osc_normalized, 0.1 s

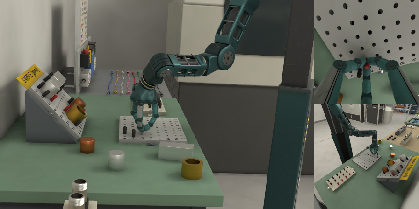R 354 325 44, 0 0 -100, -93 38 0, 5, tips 0 -10 151, 9 5 151, -10 6 151. Base. Camera -238 1686 499, 36 -90 -24, -92 -38 6

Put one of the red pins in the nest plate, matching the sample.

[0.000, -0.002, -0.016, 0.000, 0.000, 0.000, 0.78, 0.000, 0.000, 0.000, 0.000, 0.000, 0.000, 0.000, 0.000, 0.000, 0.000, 0.000, 0.000]
